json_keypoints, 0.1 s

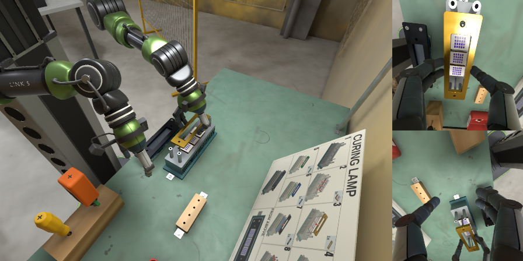R 336 -208 168, -1 1 -100, -81 58 2, 67, tips 0 -43 145, 12 42 147, -12 42 147. L 438 -21 128, -2 0 -100, 94 -35 -2, 44, tips 0 31 145, 12 -31 146, -12 -31 146. Base. Camera 543 -471 622, -13 66 -74, 98 20 1
{"right": {"points": [337.7, -209.5, 287.7, 371.6, -233.6, 167.0, 300.4, -182.9, 168.5], "thumb": [0.0, -42.8, 145.3], "index": [11.5, 41.6, 146.8], "middle": [-11.5, 41.6, 146.5]}, "left": {"points": [439.5, -21.7, 248.2, 467.7, -32.7, 127.7, 407.3, -10.2, 128.8], "thumb": [0.0, 30.9, 144.9], "index": [11.5, -30.6, 146.5], "middle": [-11.5, -30.6, 146.4]}, "base": [0.0, 0.0, 0.000]}

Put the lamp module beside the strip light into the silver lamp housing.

{"right": {"points": [337.6, -209.6, 287.7, 371.7, -233.8, 167.0, 300.1, -182.8, 168.5], "thumb": [0.0, -43.1, 145.3], "index": [11.5, 42.0, 146.8], "middle": [-11.5, 42.0, 146.5]}, "left": {"points": [439.6, -21.6, 243.0, 460.9, -30.0, 122.6, 414.4, -12.7, 123.5], "thumb": [0.0, 14.2, 140.2], "index": [11.5, -15.9, 142.7], "middle": [-11.5, -15.9, 142.6]}, "base": [-0.1, 0.0, 0.000]}
